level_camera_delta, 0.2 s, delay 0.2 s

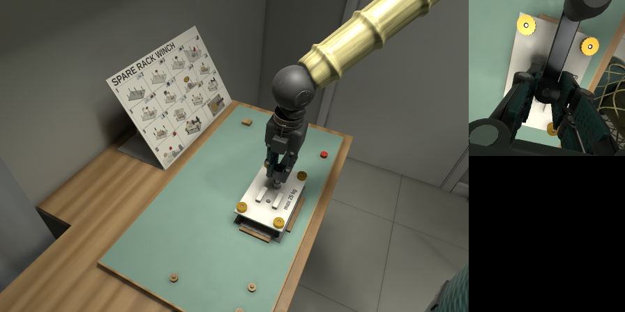R 124 566 552, 0 100 1, 89 0 -45, 25. Camera 701, 1 69 72, 100 -2 0

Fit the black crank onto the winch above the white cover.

R500512500500500500490
